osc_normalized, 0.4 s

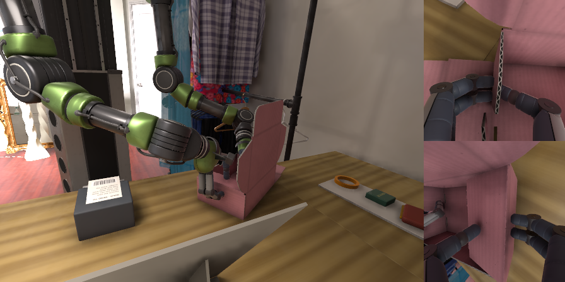R 484 70 869, 20 43 -88, 13 -90 -42, 42, tips 0 -29 134, 12 31 136, -12 31 136. L 512 293 816, 64 -4 -77, -2 -100 3, 0, tips 0 7 129, 12 -7 130, -12 -8 129. Base. Camera 755 -369 1174, -55 77 -32, 80 60 4

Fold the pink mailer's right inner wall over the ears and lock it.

[0.027, -0.005, -0.082, -0.299, -0.008, -0.078, 0.31, 0.000, -0.022, 0.001, 0.000, 0.012, -0.003, 0.000, 0.009, -0.003, 0.000, 0.000, 0.000, 0.000, 0.000, 0.000, 1.00, 0.000, 0.000, 0.000, 0.000, 0.000, 0.000, 0.000, 0.000, 0.000, 0.000, 0.000, 0.000]
